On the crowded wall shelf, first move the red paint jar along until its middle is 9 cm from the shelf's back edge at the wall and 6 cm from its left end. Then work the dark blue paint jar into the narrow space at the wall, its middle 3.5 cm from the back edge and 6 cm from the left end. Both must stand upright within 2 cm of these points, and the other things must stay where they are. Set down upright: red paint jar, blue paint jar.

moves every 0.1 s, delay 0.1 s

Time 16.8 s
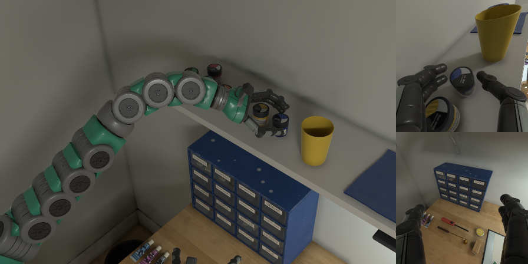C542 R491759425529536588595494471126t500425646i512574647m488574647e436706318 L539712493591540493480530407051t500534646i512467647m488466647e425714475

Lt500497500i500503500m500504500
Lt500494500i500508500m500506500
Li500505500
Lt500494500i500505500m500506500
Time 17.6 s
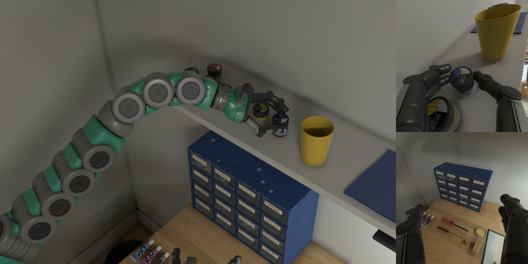C542 R491759425529536588595494471126t500425646i512574647m488574647e436706318 L539712493591540493480530407034t500526646i512477646m488473647e425714475

L500499500t500479492i500512496m500520494
L500496500t500485495i500505499m500520495
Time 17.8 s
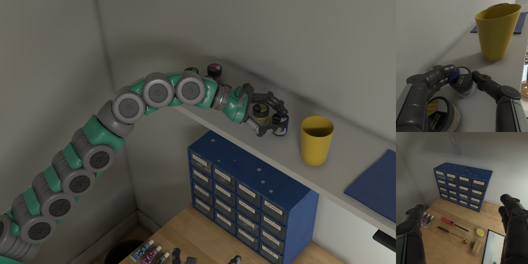C542 R491759425529536588595494471126t500425646i512574647m488574647e436706318 L539712493591540493480530407025t500521644i512488642m488470647e425714475

L500494501500499499500t500495499i500495503m500516497
L501491504499498496500t500497500i500493503m500515497
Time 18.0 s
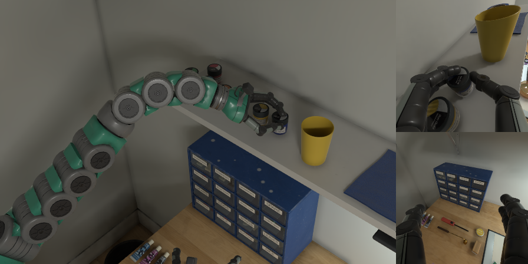C542 R491759425529536588595494471126t500425646i512574647m488574647e436706318 L539711493591541493480530407023t500520644i512490642m488469647e426716476

L501486506499498495500t500497500i500493503m500514497
L502490508500497496500t500497499i500495501m500512497
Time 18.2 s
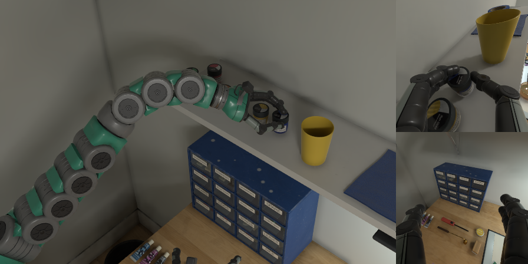C542 R491759425529536588595494471126t500425646i512574647m488574647e436706318 L539708494593537494482530406028t500523645i512486644m488471647e425714476

L503494508500497497500t500499500i500493502m500507499
L501495504t500499500
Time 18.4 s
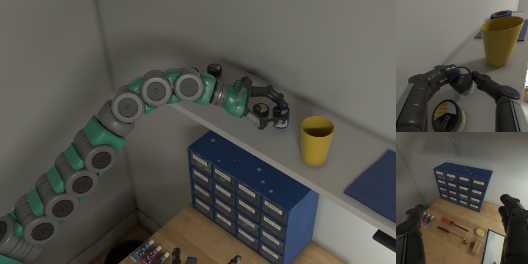C542 R491759425529536588595494471126t500425646i512574647m488574647e436706318 L540706496593535496484531406030t500524645i512483645m488472647e425714475

Lt500497499i500497501m500509498
Lt500493498i500502499m500511497
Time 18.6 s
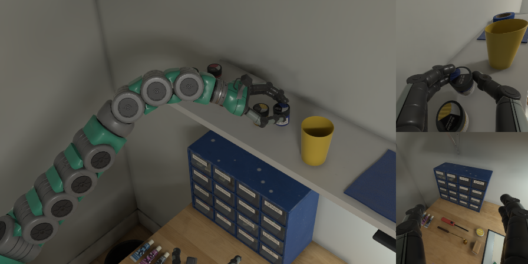C542 R491759425529536588595494471126t500425646i512574647m488574647e436706318 L540706497594535497486531406033t500526646i512479646m488473647e426715476

Lm500510497
Lt500491498i500503499
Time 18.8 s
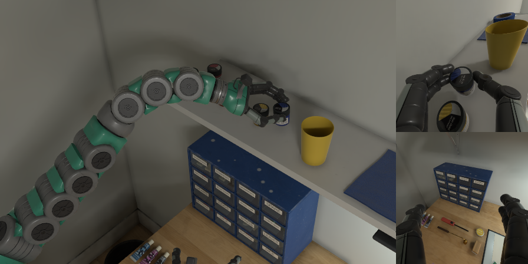C542 R491759425529536588595494471126t500425646i512574647m488574647e436706318 L540706497594534497486531406032t500526646i512480646m488473647e426715476

Lm500511497
Li500502500
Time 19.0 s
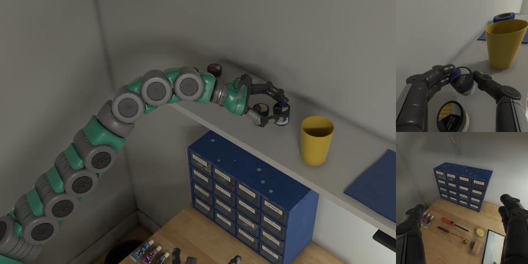C542 R491759425529536588595494471126t500425646i512574647m488574647e436706318 L540706497594534497486531406031t500525646i512482645m488473647e426715476

Li500501500m500510498
L500500501t500493498
L502500507500498499500t500494498i500499500m500509498
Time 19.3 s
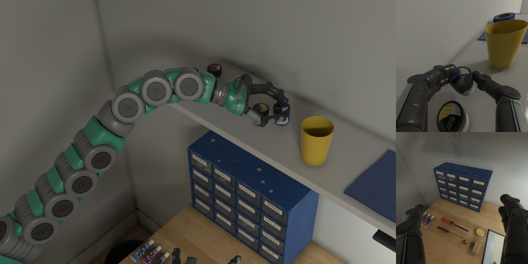C542 R491759425529536588595494471126t500425646i512574647m488574647e436706318 L540706497594534497486531406030t500525646i512483645m488473647e426715476

L504500516500495497500t500495498i500498500m500509498
L505499525500491497500t500496499m500508498
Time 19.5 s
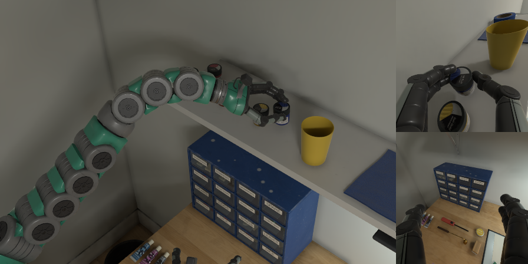C542 R491759425529536588595494471126t500425646i512574647m488574647e436706318 L540706499594534499488531406030t500525646i512482645m488473647e426716476

L503498531500488497500t500495499m500509498
L498501539500485498500t500492498i500501500m500511497
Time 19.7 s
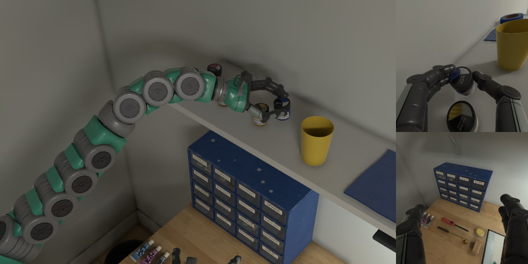C542 R491759425529536588595494471126t500425646i512574647m488574647e436706318 L541706504595532505495531405031t500525645i512481645m488473647e427717477

L490497544500483499500t500490497i500503500m500512497
L482498547500482502500t500491497i500502500
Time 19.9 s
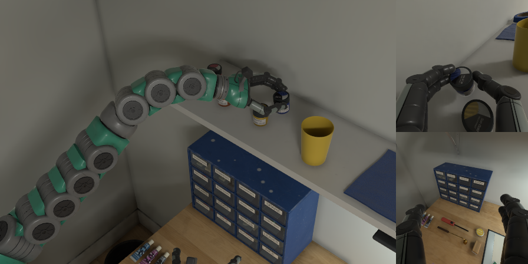C542 R491759425529536588595494471126t500425646i512574647m488574647e436706318 L540705513594530515505531405031t500525646i512481645m488473647e425715477

L476499548500482504500t500493498i500501500m500510498
L471499547499482504500t500495499i500498500m500509498
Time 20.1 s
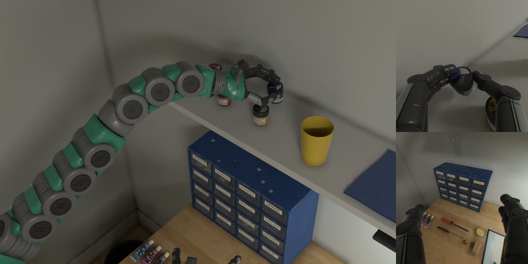C542 R491759425529536588595494471126t500425646i512574647m488574647e436706318 L536705522591532526516531406030t500525645i512483645m488473647e424714478

L471500545499482504500
L470500544499482503500t500496499m500508498
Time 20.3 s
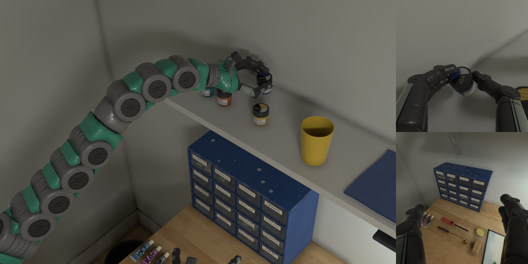C542 R491759425529536588595494471126t500425646i512574647m488574647e436706318 L529705532586535537527531409031t500525645i512482645m488473647e422712478

L470499544499482502500t500494498m500510497
L472499540499483501500t500493498i500501500m500511497
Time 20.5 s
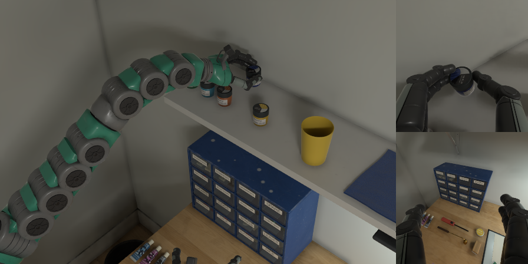C542 R491759425529536588595494471126t500425646i512574647m488574647e436706318 L523705541580537547537530412031t500525646i512481645m488473647e420711479

L475501536499485501500t500491498i500502500
L479504529499487502500t500490497i500503499m500512497
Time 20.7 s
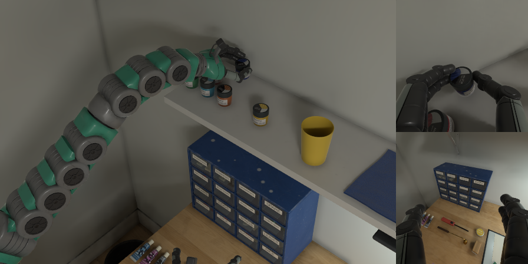C542 R491759425529536588595494471126t500425646i512574647m488574647e436706318 L517706549574538555547530417031t500525645i512481645m488473647e420711480

L483507525499489502500
L489511518499493502500t500494498i500499500m500509498
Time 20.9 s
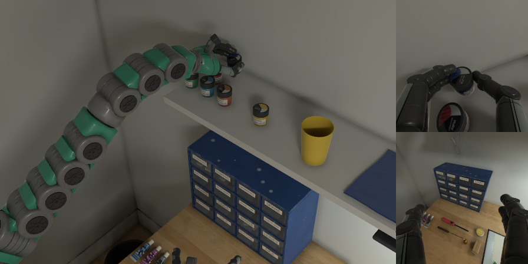C542 R491759425529536588595494471126t500425646i512574647m488574647e436706318 L512707555569539561553530421030t500525645i512483645m488473647e421713481

L492512512499495502500i500498501
L496511506499497502500
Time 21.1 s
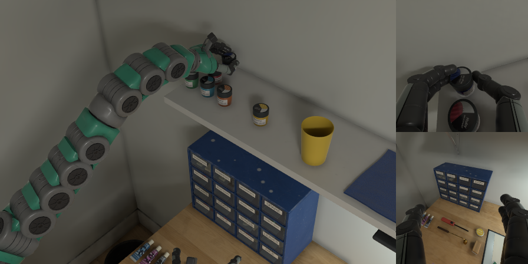C542 R491759425529536588595494471126t500425646i512574647m488574647e436706318 L510709559566540563556530423030t500525645i512483645m488473647e420713481

L499508501499499502500t500492498i500500501m500511497
L499502500499500501500i500501500m500512497
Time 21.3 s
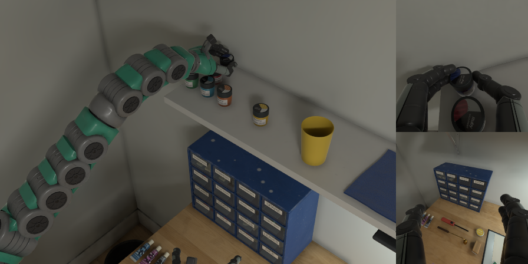C542 R491759425529536588595494471126t500425646i512574647m488574647e436706318 L509711560564542564557530424031t500525645i512482645m488473647e420713481

L499500500
Lm500510497
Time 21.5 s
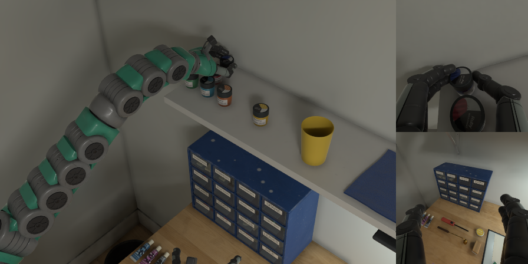C542 R491759425529536588595494471126t500425646i512574647m488574647e436706318 L509711559564542564557530423030t500525645i512482645m488473647e420713482

hold
Lt500494499i500499500m500509498
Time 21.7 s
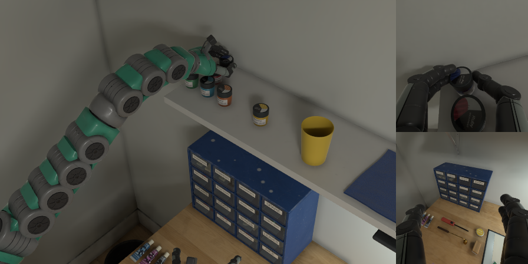C542 R491759425529536588595494471126t500425646i512574647m488574647e436706318 L509711559564542564557530423030t500525645i512482645m488473647e421713482

Lt500495499m500508499
Lt500498500m500503500
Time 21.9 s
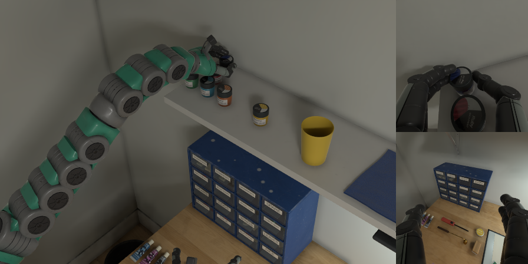C542 R491759425529536588595494471126t500425646i512574647m488574647e436706318 L509711559564542564557530423031t500525646i512482645m488473647e421713482

Lt500500499m500499500
Lt500501500i500499500
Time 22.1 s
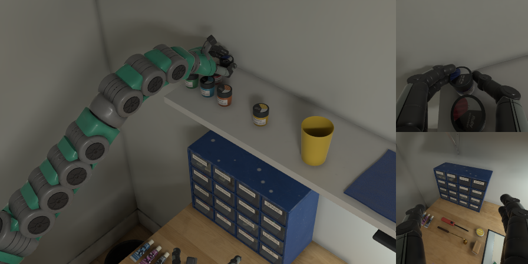C542 R491759425529536588595494471126t500425646i512574647m488574647e436706318 L509711559564542564557530423032t500526646i512481645m488472647e421713482

Lt500502500i500498500m500498500
Lt500503500i500497500m500498500
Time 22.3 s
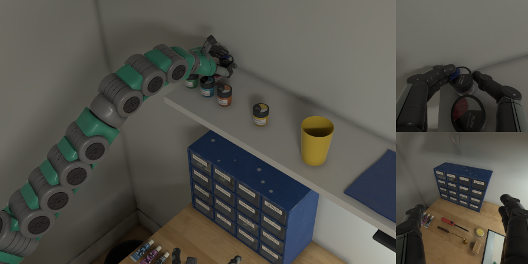C542 R491759425529536588595494471126t500425646i512574647m488574647e436706318 L509711559564542564557530423034t500527646i512481645m488471647e421713482

Lt500505500i500493501m500495500
Lt500506500i500489501m500494500
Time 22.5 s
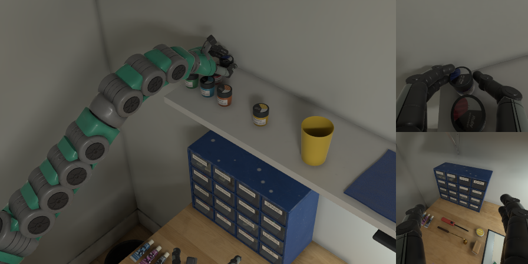C542 R491759425529536588595494471126t500425646i512574647m488574647e436706318 L509711559564542564557530423038t500529646i512479646m488469647e421713482

Lm500497499
Li500493500m500500499
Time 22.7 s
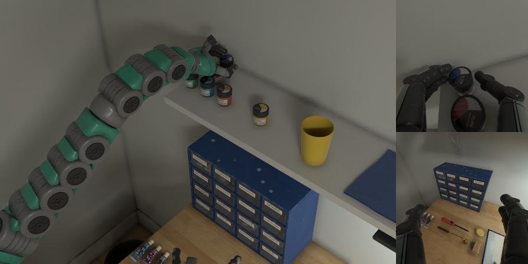C542 R491759425529536588595494471126t500425646i512574647m488574647e436706318 L509711559564542564557530423046t500532646i512472646m488466647e421713482

Li500496500
L499497499
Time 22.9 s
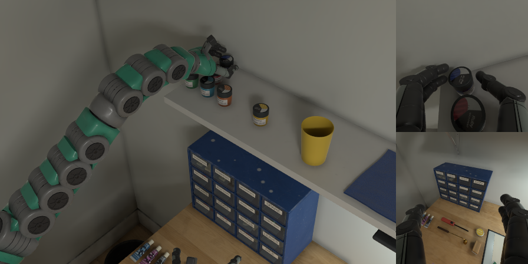C542 R491759425529536588595494471126t500425646i512574647m488574647e436706318 L509711559564542564557530423048t500533646i512469646m488467646e421713482

L498493497m500501500
L493488494
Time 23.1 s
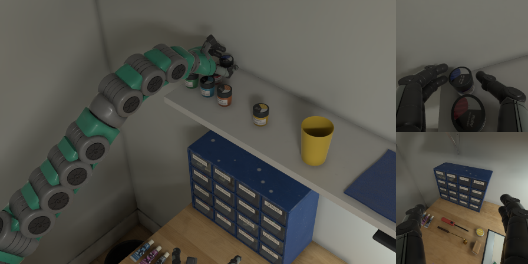C542 R491759425529536588595494471126t500425646i512574647m488574647e436706318 L509710559564543564557530423048t500533646i512468646m488467646e421714482

L489484490499499499500
L483483484498499499500
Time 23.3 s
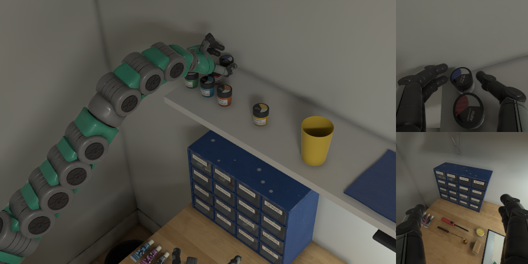C542 R491759425529536588595494471126t500425646i512574647m488574647e436706318 L507707557564542564557529423048t500533646i512468646m488468646e418710480

L480486481497499499500
L477487479496498499500
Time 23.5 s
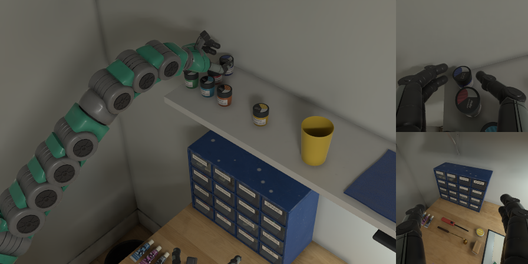C542 R491759425529537588595494471126t500425646i512574647m488574647e436706318 L503704553564543564558527423048t500533646i512468646m488468646e412702475

L474488477496498499500
L471489473495498499500
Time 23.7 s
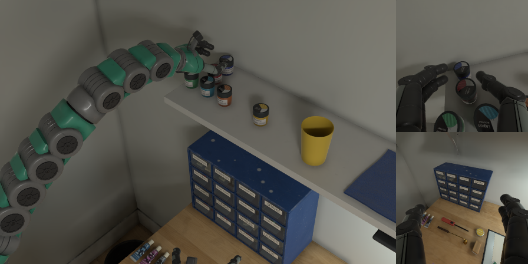C542 R491759425529536588595494471126t500425646i512574647m488574647e436706318 L498702548564543564560525424048t500533646i512468646m488468646e406696470

L468491470495498499500
L465491467494498499500
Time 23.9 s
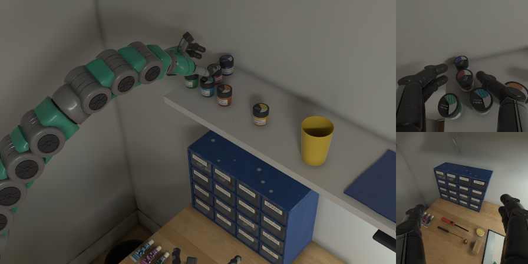C542 R491759425529537588595494471126t500425646i512574647m488574647e436706318 L492700542563544564561522424048t500533646i512468646m488468646e398689465

L461492465494497499500
L462493465493497499500
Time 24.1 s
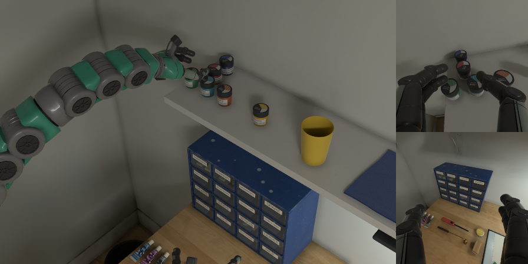C542 R491759425529537588595494471126t500425646i512574647m488574647e436706318 L484699535563545563563518425048t500533646i512468646m488468646e389684458

L465494467493498499500
L468494469494498499500
